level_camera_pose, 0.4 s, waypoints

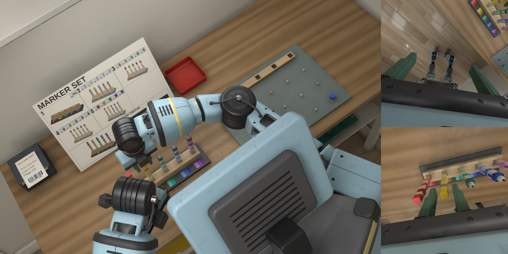R -315 1307 562, 0 100 0, 82 0 57, 32. L -221 1058 301, 0 100 0, 44 0 90, 110. Base. Camera 1481, -11 88 46, 99 13 0
R421827391500600500582500557032 L445765325500600500544500590110 B500500500

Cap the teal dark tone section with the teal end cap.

R430814394
